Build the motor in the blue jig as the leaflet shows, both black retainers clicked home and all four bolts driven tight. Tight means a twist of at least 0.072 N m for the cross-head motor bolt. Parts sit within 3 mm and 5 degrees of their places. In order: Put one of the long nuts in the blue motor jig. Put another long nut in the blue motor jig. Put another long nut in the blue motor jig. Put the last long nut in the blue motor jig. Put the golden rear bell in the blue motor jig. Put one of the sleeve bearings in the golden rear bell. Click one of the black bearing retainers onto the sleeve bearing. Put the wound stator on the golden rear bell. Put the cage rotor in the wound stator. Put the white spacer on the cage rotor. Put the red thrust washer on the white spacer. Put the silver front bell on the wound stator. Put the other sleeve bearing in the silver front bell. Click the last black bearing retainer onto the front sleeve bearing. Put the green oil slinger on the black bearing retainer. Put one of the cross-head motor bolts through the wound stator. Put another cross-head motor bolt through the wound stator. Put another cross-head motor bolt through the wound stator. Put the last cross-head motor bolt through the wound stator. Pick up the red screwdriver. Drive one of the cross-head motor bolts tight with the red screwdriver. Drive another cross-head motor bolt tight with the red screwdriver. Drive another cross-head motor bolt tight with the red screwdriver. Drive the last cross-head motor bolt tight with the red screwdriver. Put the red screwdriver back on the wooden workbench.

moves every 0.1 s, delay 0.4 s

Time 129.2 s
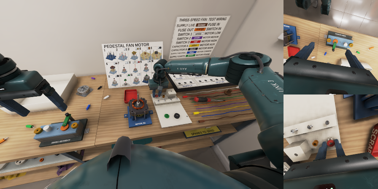C544 R525615361500600500402500482027e583538318 L424563296500600500401500484102e369523245 E490545

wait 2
R498485498
R494469494e501480499
R487461486e500478499
R480462478e498480499
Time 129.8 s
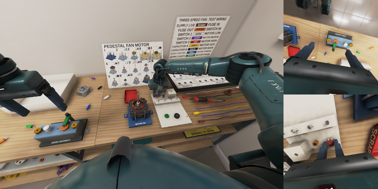C544 R525615361500600500402500482023e583538318 L424563296500600500401500484102e369523245 E490545

R475465474
R473466472
R473466471
R474466471
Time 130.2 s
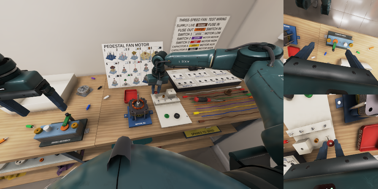C544 R520600355500600500402500482023e583530318 L424563296500600500401500484102e369523245 E490545

R474467471
R474468472
R476475475
R481484479e487487499
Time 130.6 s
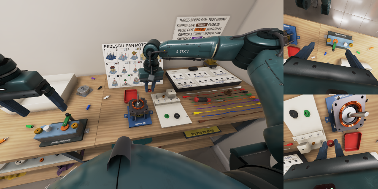C544 R508585343501600500402501482023e578522318 L424563296500600500401500484102e369523245 E490545

R489495488
R496503496
hold
R501502501
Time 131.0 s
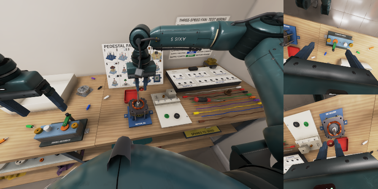C544 R498574332501600500402501482023e572515318 L424563296500600500401500484102e369523245 E490545

hold
hold
hold
R498500494
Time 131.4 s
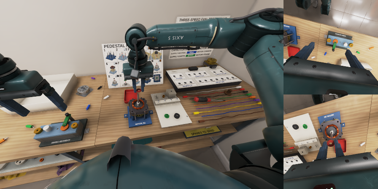C544 R497575331501600500402501482023e571515318 L424563296500600500401500484102e369523245 E490545

R496501488
R497502491
R499504497
hold
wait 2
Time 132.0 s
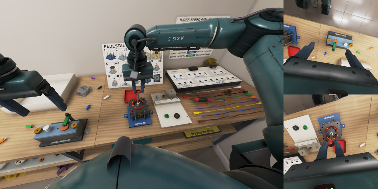C544 R497575328501600500402501482023e571515318 L424563296500600500401500484102e369523245 E490545

R500501500
R500503500
R500504500
R500503500
R500503500
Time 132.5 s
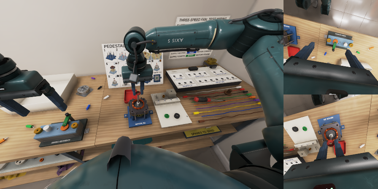C544 R497576328501600500402501482023e571515318 L424563296500600500401500484102e369523245 E490545

R500504500
R500503500
hold
hold
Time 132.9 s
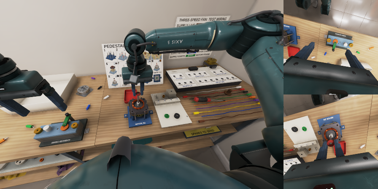C544 R496577328501600500402501482023e571516318 L424563296500600500401500484102e369523245 E490545

R500511500
R500521500
R500525500
R500524500
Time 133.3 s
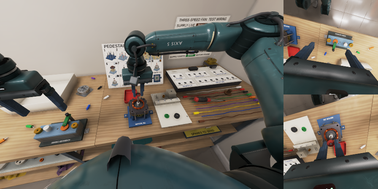C544 R496578328501600500402501482023e570516318 L424563296500600500401500484102e369523245 E490545

R499518500
R500512500
R500507501
R500505500
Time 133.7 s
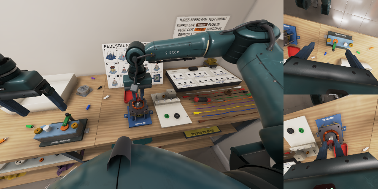C544 R497588328501600500402501482023e570521320 L424563296500600500401500484102e369523245 E490545

hold
hold
hold
R500501500500500500510
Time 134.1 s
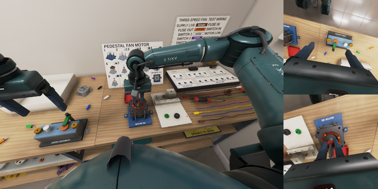C544 R496592328501600500402500482023e570523320 L424563296500600500401500484102e369523245 E490545

R500501500500500500508
hold
hold
R500499500
hold
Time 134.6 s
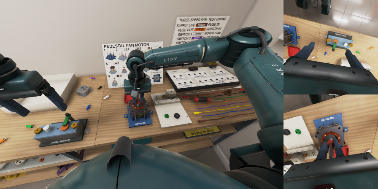C544 R496592328501600500402501482031e570523320 L424563296500600500401500484102e369523245 E490545

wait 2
R500482500e501487497 L495504515501500500490
R501463500 L489509531502500500500
R502452500 L486515541502500500500
R503450499 L486520544503500501500
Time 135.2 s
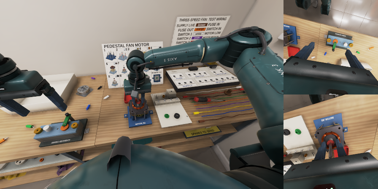C544 R496592328501600500402501482031e570523320 L424563296500600500401500484102e369523245 E490545

R505449499 L486522545503500501500
R508450499 L485522545503500501500e507503520
R512451499 L485522546504500501500e509503522
R517453498 L485523546504500500500e509505521
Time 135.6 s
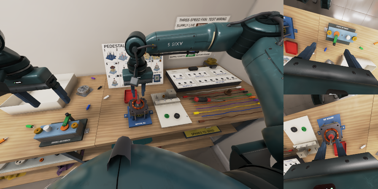C544 R497573328500600500402500482031e571514317 L418569312500600503401501484092e371524252 E490545

R526460497 L485523545503500500500
R535469496 L484523545503500501500
R544484496e538499484 L486523546504500501500
R549495496e543505482 L486523546504500501500
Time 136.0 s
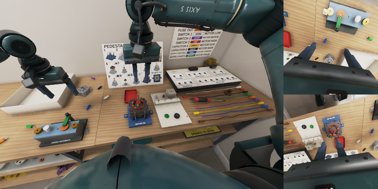C544 R502552327500600500402501482031e575505313 L412579331499600507401501484092e375526261 E490545

R552500495e544510480 L485523545504500501500
R551500495500501500500e542513478 L485524545
R551500495e539514476 L485525544503499500500
R551500496 L486525543504499500500
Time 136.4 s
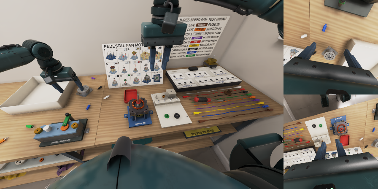C544 R520543326500600500402500482031e591505306 L406589351498599511401500484092e382530273 E490545

R551501495 L489524536504500501500
R551501495 L492522527
R551504495 L495515515
R548510495 L499509505
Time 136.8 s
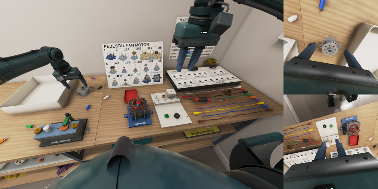C544 R543543323500600501401500483031e609511295 L399599369498599515401501483092e394537286 E490545

R540522496499501499500
R531535497
R519541499 L500500501
R509538500
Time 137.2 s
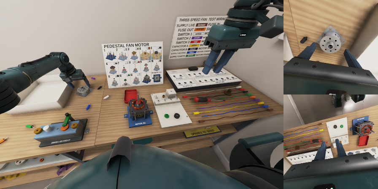C544 R564545321500600501401500483031e622521283 L397606376497599517401500484092e403543293 E490545

R502523500
hold
R500500500
hold
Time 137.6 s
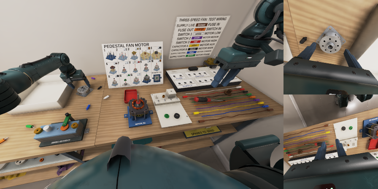C544 R574561320500600500401500484031e628530274 L397607377497599517401500484092e403543293 E490545

hold
hold
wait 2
L501506500
L502512500
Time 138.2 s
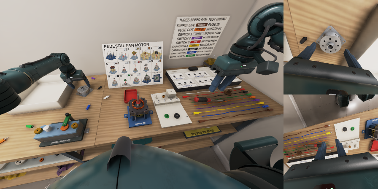C544 R574563320500600500401500484031e628531274 L397607377497599517401500484092e403543293 E490545

L501517501
L500518502
L500513501
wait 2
L500499500500500500460
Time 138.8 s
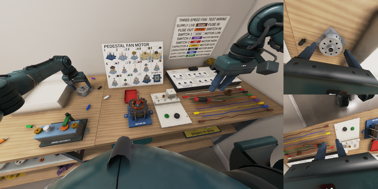C544 R574563320500600500401500484031e628531274 L397612377497599517401500484092e405546294 E490545

L500500500500500500460
L500500500500500500460
L500500500500500500460
L500500500500500500490
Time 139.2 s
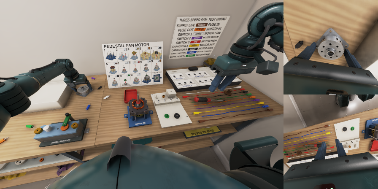C544 R574563320500600500401500484031e628531274 L397614377497599517401500484091e406547294 E490545

L500500500500500500490
L500500500500500500490
hold
hold
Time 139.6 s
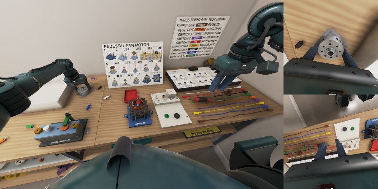C544 R574563320500600500401500484031e628531274 L397614377497599517401500484074e406547294 E490545

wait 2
L507486496500499500500
L516473491500497500500e478478488
L526467484500495500500
L535471477500494499500
L540474475500493499500
L542476475499493500500
L542477475499493500500e496481495
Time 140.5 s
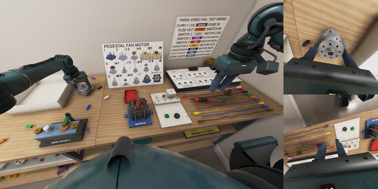C544 R574563320500600500401500484031e628531274 L404605373496598517402500480074e398540290 E490545

L543478474499492500500
L543479474500492499500
L543479474500493499500
L542479475499493500500
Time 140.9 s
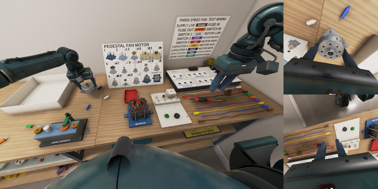C544 R574563320500600500401500484031e628531274 L422595362494598517405500469074e393532285 E490545

L543480475499492500500
L544480475500492500500e513485507
L543480474500493499500e516483508
L542480474499493499500
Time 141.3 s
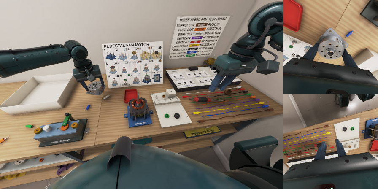C544 R574563320500600500401500484031e628530274 L440586351493598516409500459074e394526285 E490545

L543481474499492500500
L543481474500492500500
L542482475500493500500
L538486477500493500500
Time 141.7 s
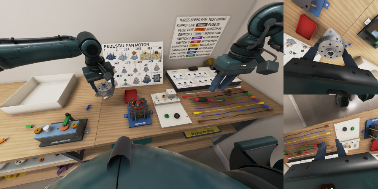C544 R574563320500600500401500484031e628531274 L459577340492599515414501448074e401519289 E490545

L533491480500494500500e524488507
L520497488e515493504
L507502495499499499500e505500502
L501504499e500503501
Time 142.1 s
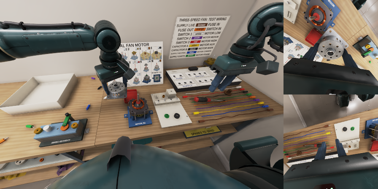C544 R574563320500600500401500484031e628531274 L477570329489598514421500439074e412514293 E490545

hold
hold
hold
hold
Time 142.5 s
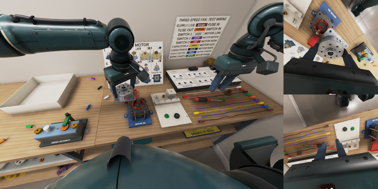C544 R574563320500600500401500484031e628531273 L482570325489599513423500437074e416512294 E490545

L512499504
L526500506
L533502507
L531505507
L520512505
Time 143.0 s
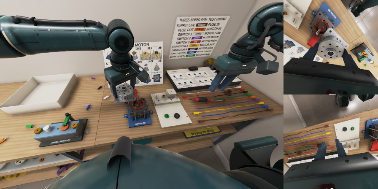C544 R574563320500600500401500484031e628531274 L484570326490599513423500437074e418512295 E490545

L508518502
L501516501e501505502
L500510500e499501500
L500505499
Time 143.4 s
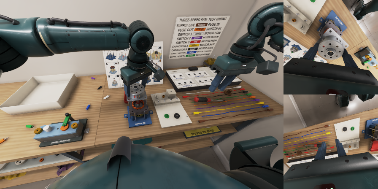C544 R574563320500600500401500484031e628531274 L496573329489599513423500437074e430514299 E490545

hold
hold
L500499500
hold
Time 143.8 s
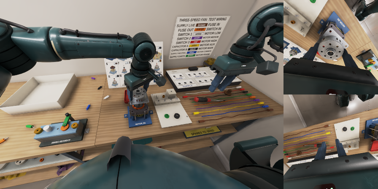C544 R574563320500600500401500484031e628531274 L496578329490599513423500437074e430516300 E490545

L500501500
L500503500
L500503500
L500503500
L500503500
L500503500
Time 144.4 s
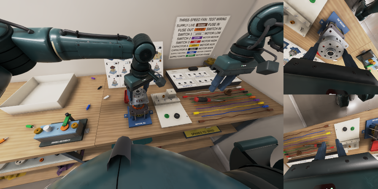C544 R574563320500600500401500484031e628531274 L496579329490599513423500437074e430516300 E490545

hold
hold
hold
L500513500
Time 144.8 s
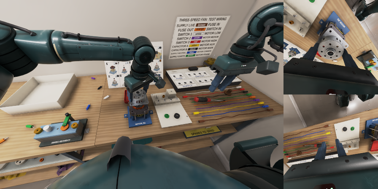C544 R574563320500600500401500484031e628531274 L496580329490599513423500437074e430517300 E490545

L500525500
L500524500
L500515500
L500507500
L499502500
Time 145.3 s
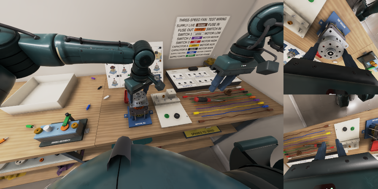C544 R574563320500600500401500484031e628531274 L496586329489599513423500437074e430520301 E490545

hold
L500500500
hold
L500502500
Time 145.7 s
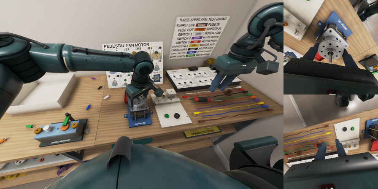C544 R574563320500600500401500484031e628531274 L496590329490599513423500437074e430522301 E490545

L500503500
L500504500
L500504500
L500504500
L500504500
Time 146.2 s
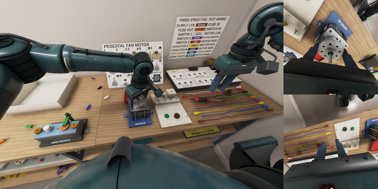C544 R574563320500600500401500484031e628531274 L496591329490599513423500437074e430523301 E490545

hold
hold
L500500500500500500513
hold
